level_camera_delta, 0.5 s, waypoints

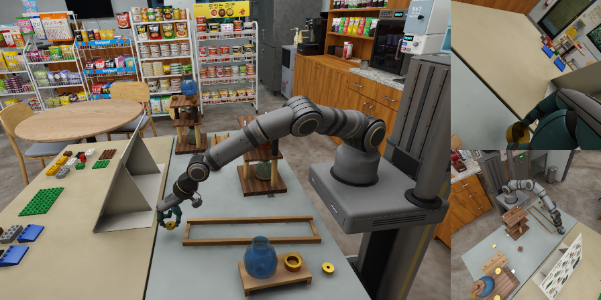R -201 573 625, 0 100 1, -100 0 -7, 13, tips 13 22 104, 12 58 105, 5 36 58. Base. Camera 615, -2 46 89, 100 5 0

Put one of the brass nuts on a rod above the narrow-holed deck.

R560421564500511500487t500510498i501490498m500500496 B500500500
